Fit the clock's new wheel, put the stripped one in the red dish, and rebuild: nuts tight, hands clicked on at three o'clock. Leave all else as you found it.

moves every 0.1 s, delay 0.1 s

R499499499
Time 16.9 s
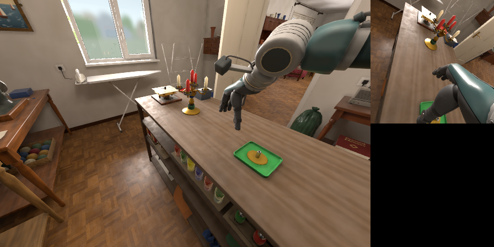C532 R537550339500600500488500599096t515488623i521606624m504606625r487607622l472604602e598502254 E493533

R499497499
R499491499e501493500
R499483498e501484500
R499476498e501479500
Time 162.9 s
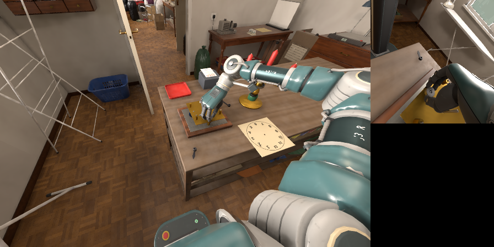C550 R529604347500600500425501433017t516530624i525561626m506563625r490540559l479540554e597542303 E480550

R499499499500445500500
R499499499500445499500
R499499499500444499500t499511497r499501499l500501499
R499500499500444499500e472493515
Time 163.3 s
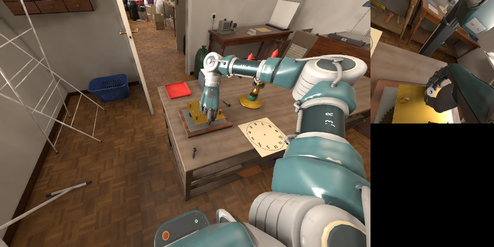C550 R529604347500600501505501400017t516530624i524561626m506563625r490541557l478541552e580540316 E480550

R499500498500445499500
R499500498500445499500m501495499r500502499e482485506
R499500498500445500500e487481502
R499499498500445499500
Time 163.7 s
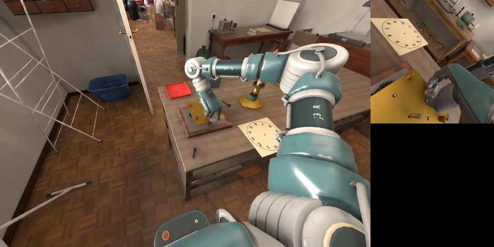C550 R529604347500600501568501427017t515530624i524561626m506563625r490543556l478542551e574536319 E480550

R500499498500445499500
R500499498500444499500
R500499497500444500500e516494490
R500499497500445500500
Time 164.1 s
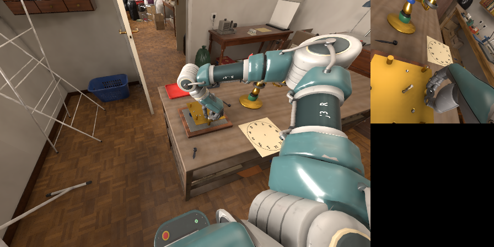C550 R530604347500600500600500497017t515529625i524560626m507562625r490543556l478542551e575531318 E480550

R500499497500445499500
R500500497500445499500
R500500498500445500500
R499500497500445500500e549527465
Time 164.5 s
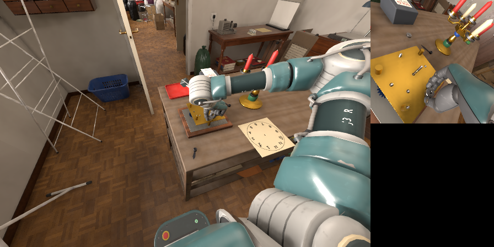C550 R529604347500600499565501576017t515529625i524560626m507562625r490543556l478542551e590533308 E480550

R500499497501445500500
R501499498501445500500
R500498498501449500500
R500499498501454500500
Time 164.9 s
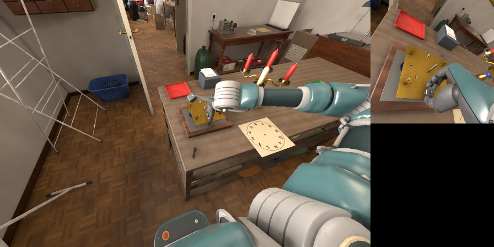C550 R529604347501600499493501600017t515530624i524561626m507563626r490543556l478542551e607545291 E480550

R501499498501459501500
R501500499501462501500
R501500499501473500500
R501501499500487500500
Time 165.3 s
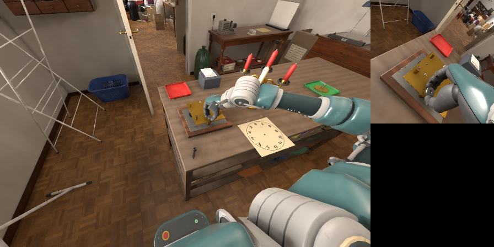C550 R529604347500600500447500585017t515530624i524561626m507563626r490543556l478542551e612550284 E480550

hold
hold
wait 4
Rt501512497m499494497
R501499499
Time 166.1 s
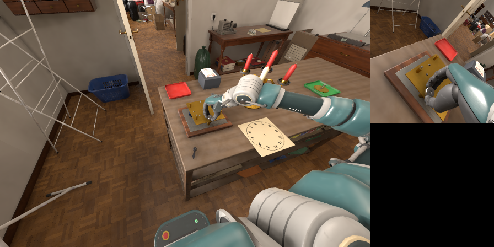C550 R529604347500600500441500581017t515530624i524561626m507563626r490543556l478542551e613550283 E480550

R501497499
R501495499
R501494499
R501493499
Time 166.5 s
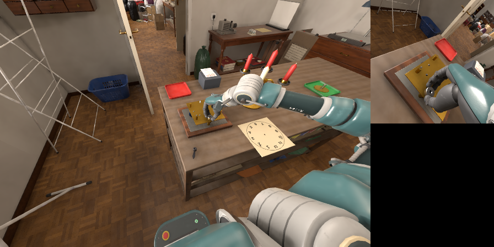C550 R529603347500600500442500581017t515530624i524561626m506563625r490543556l478542551e613550282 E480550

R501492499
R500489499
R499487499
R498490499
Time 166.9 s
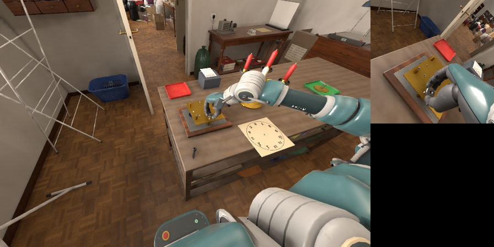C550 R529599347500600500442500581017t515530624i524561626m506563625r490543556l478542551e613550282 E480550

hold
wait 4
R499499499
hold
hold
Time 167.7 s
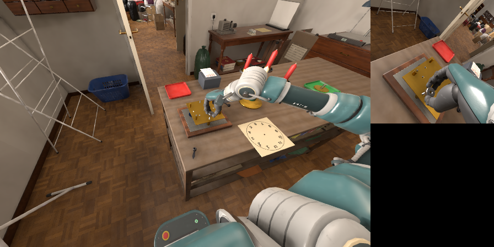C550 R529598348500600500442500581017t515530624i524561626m506563625r490543556l478542551e613550282 E480550

hold
R509491502501507500500
R521483507500513500500
R535486512500516500500
R545495516500517500500
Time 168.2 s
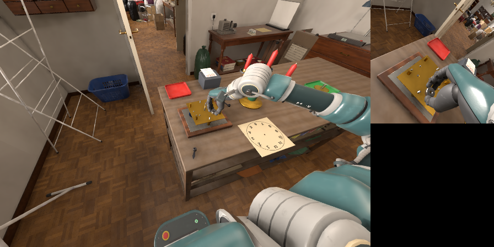C550 R535594350500600500452500588017t515530624i524561626m506563625r490543556l478542551e614552279 E480550

R549505517500519500500
R547512516500519500500
R539526513500519499500
R531537511500518499500t502512497e502509490
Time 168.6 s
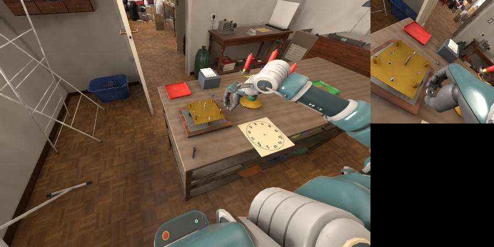C550 R553596356499600500474500597017t515530624i524561626m506563625r490543556l478542551e616555273 E480550

R523541508500516500500
R518536506501514500500
R510529502501509499500
R503520500
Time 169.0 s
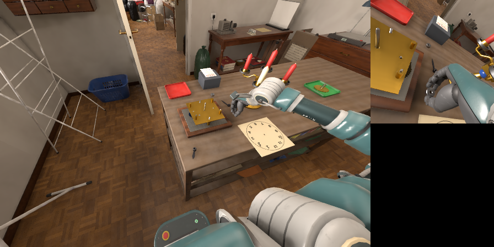C550 R565613360500600500500500600017t515530625i524561626m506563625r490543556l478542551e617557271 E480550

R500513499
R499509499500500500500
R499507499
R499506499
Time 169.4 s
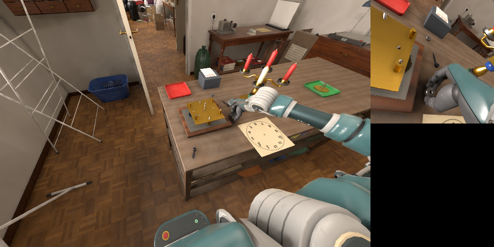C550 R565619361500600500501500600017t515530625i524561626m506563625r490543556l478542551e617557272 E480550

R499504498
Rt501509498i499495499m500496499
Rt501503499i500498499m500499499
Rt500499500i500501500m500501500
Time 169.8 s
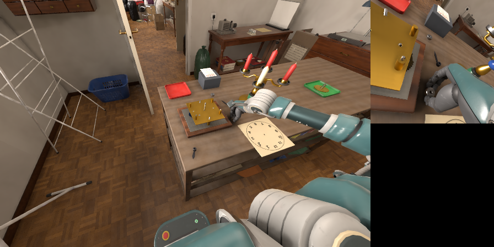C550 R565621361500600500501500600017t515530625i524561626m506563625r490543556l478542551e617557272 E480550

Rt500499500i500501500m500501500
Rt500499500i500502500m500502500
Rt500498500i500503500m500503500
Rt500495500i500508500m500506500r500499501l500499501
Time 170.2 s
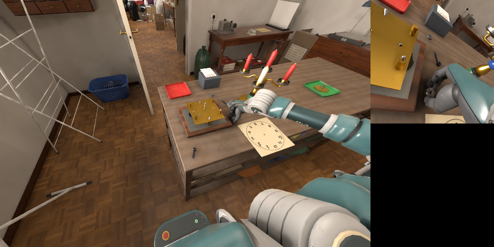C550 R565621361500600500501500600021t515528625i524562626m506565625r490543556l478542551e617557272 E480550

Rt500491499i500513499m500507500r500499502l500498504
Rt500491499i499513499m500505500r500498506l500499503
Rt500495500i499507499r500499504l501498503
R500499499t500501500i500499500r500497504l501499504
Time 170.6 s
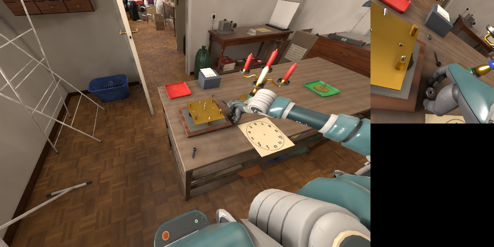C550 R565621361500600500501500600038t515520624i524574625m506572625r490542559l478540554e617557272 E480550

Rr500498504
Rl500501503
R499499499i500498500l500500502
Rr500501501
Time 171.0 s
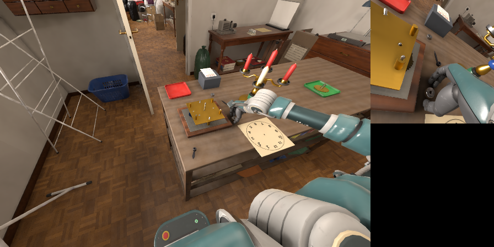C550 R565621361500600500501500600037t515521624i524573625m506572625r490539564l478539559e617557272 E480550

R499497499t500502500m500497500r500501502
R499488497499502502500t500507500i500493500m500495500
R500479495498504504500t500509500i500491500
R500481494496508507500t500503500i500496500m500495500
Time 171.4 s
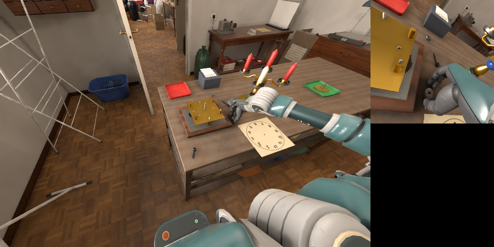C550 R565618360498600499503501600029t515525624i524569625m506569625r490540566l478539559e617557271 E480550

R501489493494512510500t500503500i500497500m500495500
R501493492493513512500t500501500i500499500m500499500
R501494491493513512500t501506499i500497500m500499499r500500498l501501499
R500493491493514512500t500502500i500499500m500499500r500500499l501500500
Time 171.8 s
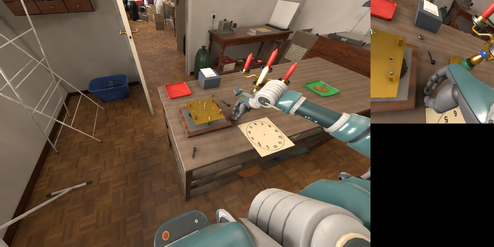C550 R565613357482598492518511598021t515529624i524564625m506565625r490540566l478539559e618558269 E480550

R500494490493514512500t500502500i500499500m500498500
R500494490493513512500t500499501m500499501r500500501l500500501
R501494490493513512500t500501500i500499500m500499500
R501494491493513512500t500499500i500501500
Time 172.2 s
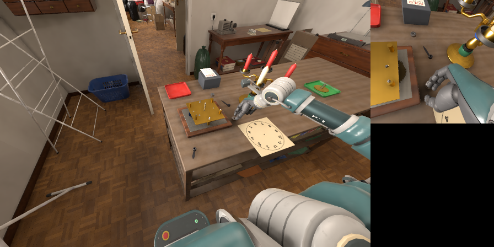C550 R565610353463592488534525591017t515531624i524563625m506563625r490540566l479539560e618560266 E480550

R501494490493513512500i500501500
R500495490493513512500
R500495490493514512500
R500495490493514512500
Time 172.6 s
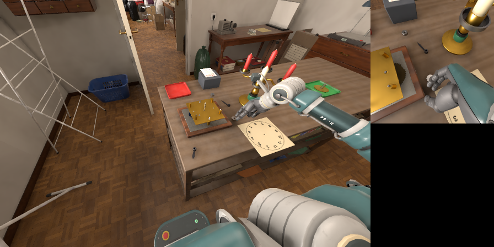C550 R564608350445583488545541579018t515530624i524564625m506563625r490540566l479539560e619562262 E480550

R500495490493513512500
R500495490493513512500
R501495489493513512500
R500494489493513512500
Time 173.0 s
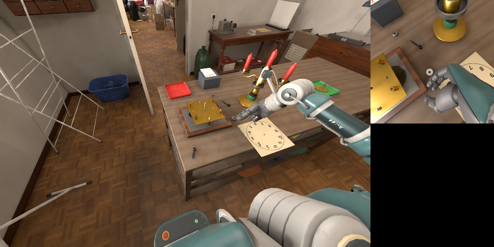C550 R564605346429570493551557565018t515530624i524564625m506563625r490540566l479539560e620564257 E480550

R499495489493513512500
R499495490493513512500
R499495490493513512500e499511487
R499495490493513512500
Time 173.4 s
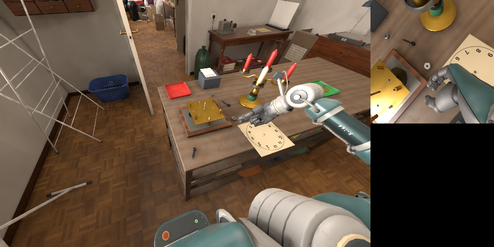C550 R564603342417556502550572548018t515530624i524564625m506563625r490540566l479539560e620566251 E480550

R498496491493513512500
R497497493493513512500
R495497495493514512500
R494497497493513512500
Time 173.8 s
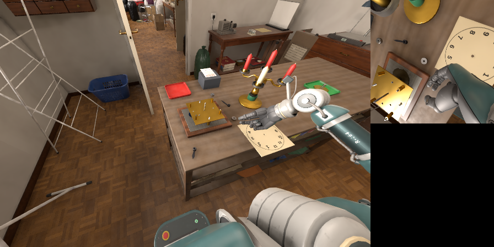C550 R562601340410540516543586528018t515530624i524564625m506563625r490540566l479539560e619570245 E480550

R494497498494513512500
R493498499494513512500e498508493
R491498500493513512500e498508495
R491499502493513512500
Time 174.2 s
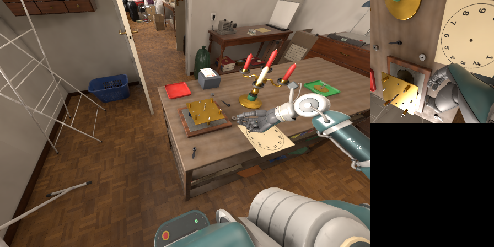C550 R560599340408527529532594515018t515530624i524564625m506563625r490540566l479539560e619572243 E480550

R491500503493514512500
R491501502493514512500
R491503502493513511500
R490508503495509509500
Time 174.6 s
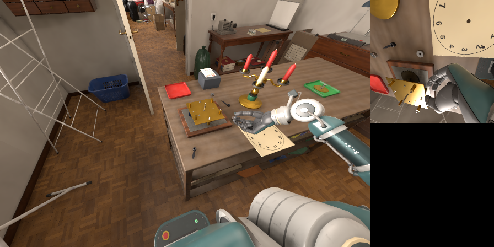C550 R556599342413514547515599498018t515530624i524564625m506563625r490540566l479539560e618574241 E480550

R490514504497506506500e499504502
R491519504e499504504
R493521503
R496515501
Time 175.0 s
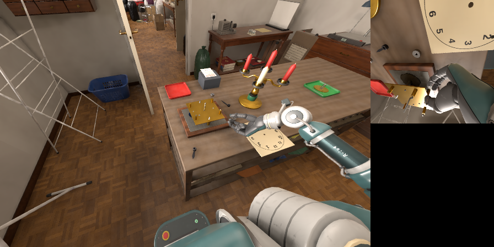C550 R553606344415510551509599495018t515530624i524564625m506563625r490540566l479539560e618575241 E480550

hold
hold
hold
R491499504500501500500
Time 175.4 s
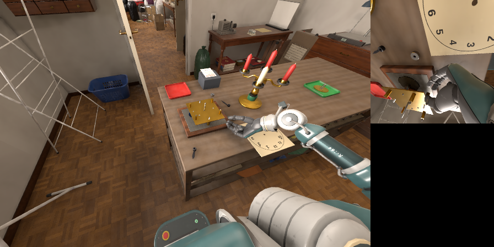C550 R553608344415510551509599495018t515530624i524564625m506563625r490540566l479539560e618574242 E480550

R483500508500502500500
R480500511
R481500511e503482523
R482499510e503476524
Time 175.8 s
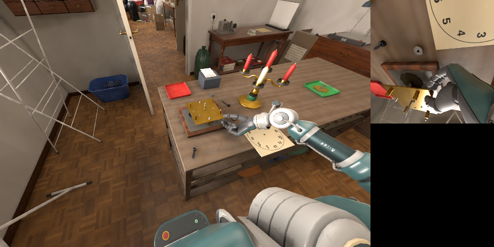C550 R546608349416510553509599495018t515530624i524564625m506563625r490540566l479539560e619569250 E480550

R483499509m500501500e501479523
R486500508
R490501506t500502500i500498500m501498500
Rt500504500i500496500m501496500
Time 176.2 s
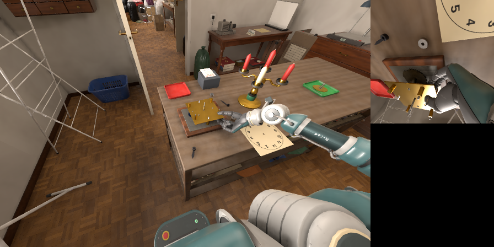C550 R541608351416512553510599494017t515530624i524564625m506561625r490540566l479539560e620563257 E480550

Ri500496500m500497501
Rt500504500i500496500m500496501
R499500499500500501500t500504500i500496500m500496500
Ri500495500m500495500
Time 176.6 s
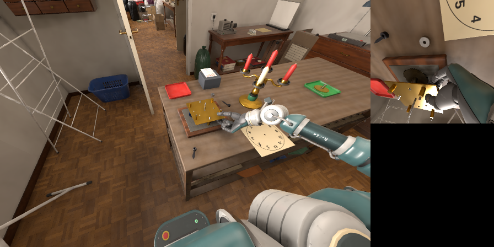C550 R541608351416511553509599494008t515535624i524559625m506557626r490540566l479539560e620563257 E480550

Rt500504500i500495500m500500499
Rt500504500i500495500
Rt500504500i500495500
Ri500500499
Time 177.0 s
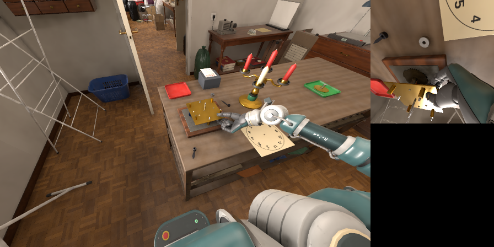C550 R541609351416511553509599494001t515539624i524554626m507556625r490540566l479539560e620563257 E480550

Rt502518492i497489495m499491496r500500498l500500499
Rt505536479i494480490m498482490r500500497l500500497
Rt508547465i493472484m498476484
R500499499501500500500t508545467r500500497l501500497
